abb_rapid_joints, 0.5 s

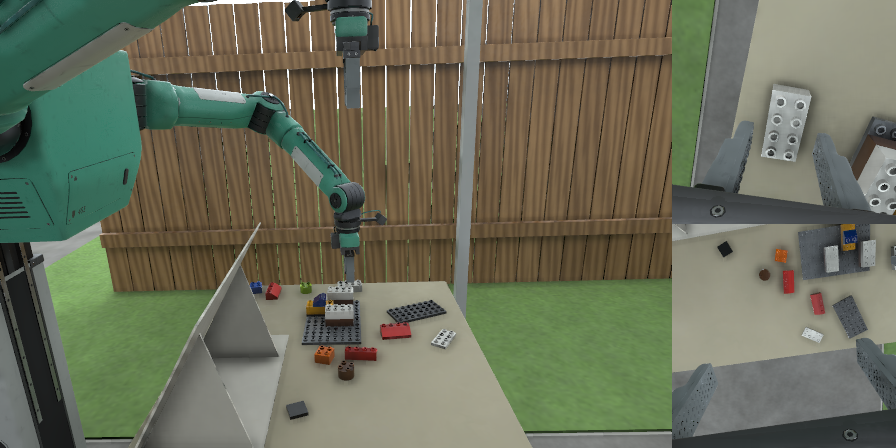R joints 113 15 -91 84 -68 97 -110, 579 7 504, 0 0 -100, 0 100 0, 110. L joints 83 49 -118 92 83 -56 -130, 573 332 48, 0 0 -100, 6 -100 0, 48. Torso joints 708. Base. Camera 548 -773 521, -1 96 -29, 100 -1 -4
T_ROB_R: MoveAbsJ [113.0,14.7,-91.0,83.7,-68.4,97.1,-109.8], vmax, fine, tool0;
T_ROB_R: g_MoveTo 110.0;
T_ROB_L: MoveAbsJ [83.0,49.0,-118.4,92.2,82.7,-56.2,-129.8], vmax, fine, tool0;
T_ROB_L: g_MoveTo 47.7;
Set_torso [708.4];
Set_base [0.0,0.0,0.0];

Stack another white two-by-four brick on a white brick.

T_ROB_L: MoveAbsJ [81.2,48.3,-118.4,90.9,82.0,-55.0,-129.7], vmax, fine, tool0;
Set_base [0.1,0.0,0.0];
